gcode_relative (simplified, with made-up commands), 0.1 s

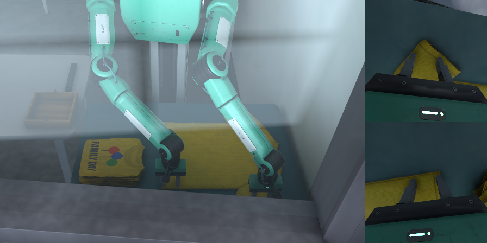R 636 132 15, -1 0 -100, 17 -99 0, 44. L 653 475 19, 0 1 -100, 16 -99 -1, 46. Base. Camera 1554 274 1230, -72 -8 -69, -14 99 3

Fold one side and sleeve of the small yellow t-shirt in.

T1 G91 G1 X0.2 Y-0.1 Z-1.5
T2 G91 G1 X0.0 Y-0.3 Z-1.2
